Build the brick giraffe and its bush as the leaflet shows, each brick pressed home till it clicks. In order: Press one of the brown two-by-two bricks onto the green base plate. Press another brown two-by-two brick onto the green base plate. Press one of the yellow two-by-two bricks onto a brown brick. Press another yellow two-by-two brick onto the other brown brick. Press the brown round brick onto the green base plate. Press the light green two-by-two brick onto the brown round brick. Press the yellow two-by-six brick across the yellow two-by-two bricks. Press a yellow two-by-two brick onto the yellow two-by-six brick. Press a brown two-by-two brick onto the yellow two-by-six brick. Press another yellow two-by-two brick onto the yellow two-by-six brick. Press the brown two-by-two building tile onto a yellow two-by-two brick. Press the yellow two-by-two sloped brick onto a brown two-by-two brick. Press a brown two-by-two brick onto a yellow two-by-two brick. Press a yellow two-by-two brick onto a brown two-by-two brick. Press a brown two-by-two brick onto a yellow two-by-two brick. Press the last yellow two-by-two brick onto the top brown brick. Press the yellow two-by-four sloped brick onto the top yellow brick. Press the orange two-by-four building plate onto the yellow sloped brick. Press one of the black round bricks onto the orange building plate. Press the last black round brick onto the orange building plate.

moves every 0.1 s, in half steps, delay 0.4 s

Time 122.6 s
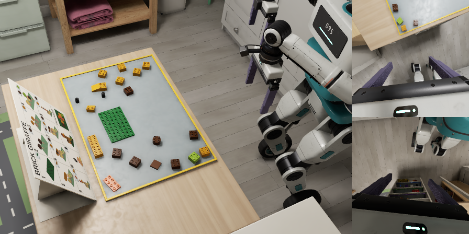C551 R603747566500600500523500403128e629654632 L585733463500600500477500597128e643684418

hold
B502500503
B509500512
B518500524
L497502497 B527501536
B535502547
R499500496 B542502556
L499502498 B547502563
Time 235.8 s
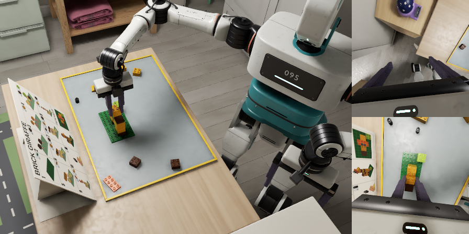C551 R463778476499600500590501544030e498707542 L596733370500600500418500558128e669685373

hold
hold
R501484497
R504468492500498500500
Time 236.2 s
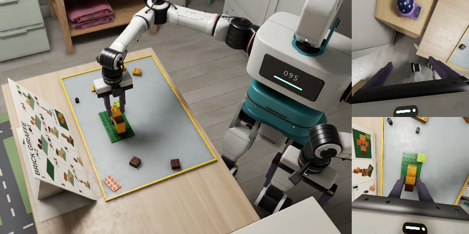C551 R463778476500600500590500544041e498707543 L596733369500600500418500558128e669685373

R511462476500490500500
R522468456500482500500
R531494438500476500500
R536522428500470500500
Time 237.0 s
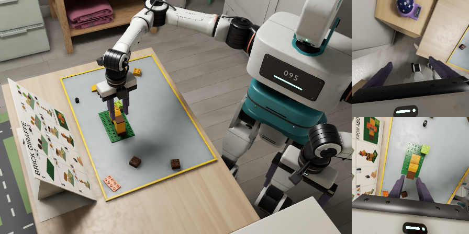C551 R469772463500600500580501560041e496706534 L596733370500600500418500558128e669685373

R533540431498474501500
R530538441498476501500
R523530453500482500500
R517522466499486498500
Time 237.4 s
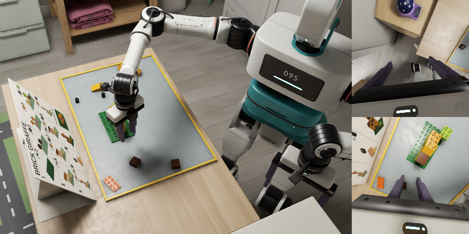C551 R476781448500600500566500575041e494706523 L596734370500600500418500558128e669685373

R510516478498490501500
R507510487498496501500
hold
hold
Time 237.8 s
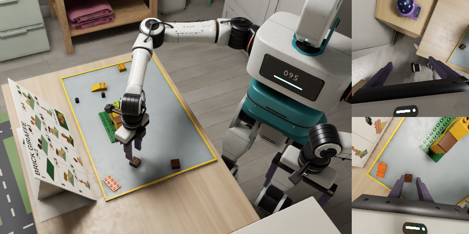C551 R483789436500600500552500585041e495709509 L596734369500600500418500558128e669685373

hold
hold
hold
R498510501500498500500
R499522503
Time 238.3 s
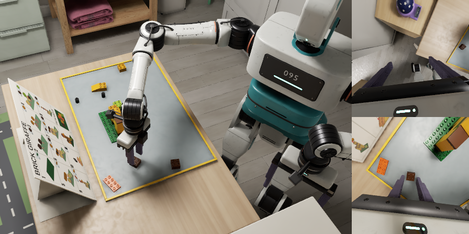C551 R484790434500600500551500586041e495710508 L596733370500600500418500558128e669685373

R499532503
R498532501
R500526500
R500514500
R500506500
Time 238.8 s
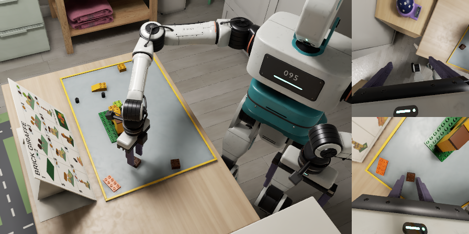C551 R483793434500600499550500587041e495712507 L596733369500600500418500558128e669685373

hold
hold
R502500499500500500478
hold
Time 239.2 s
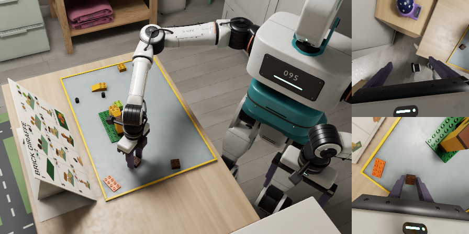C551 R483798434500600500550500587041e495713507 L596733369500600500418500558128e669685373

R500500500
hold
hold
hold
hold
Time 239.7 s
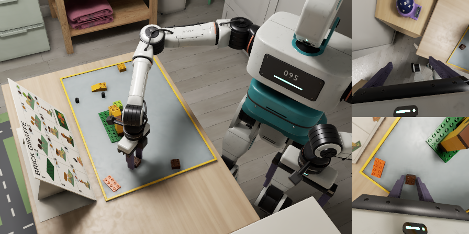C551 R483798434500600500550500587038e495713507 L596733369500600500418500558128e669685373

hold
R499484503
R496466508500502500500
R491448519500508500500
R483438533500512500500
R474438552502518499500
R467444569502524499500
